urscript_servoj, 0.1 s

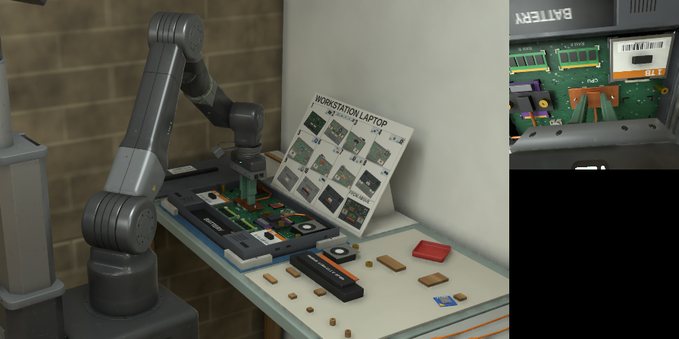R joints -31 45 80 0 54 38, 555 219 40, 0 0 -100, 12 99 0, 23. Torso joints 480. Base. Camera -621 -1327 827, 58 74 -34, 79 -61 1
servoj([-0.5368, 0.7936, 1.3991, -0.0025, 0.9448, 0.6564])
rq_move(201)
set_torso([0.480])
set_base([0.000, 0.000, 0.0000])

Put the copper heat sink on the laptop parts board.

servoj([-0.5368, 0.7766, 1.3914, -0.0027, 0.9703, 0.6571])
rq_move(254)
set_base([0.000, 0.000, 0.0002])
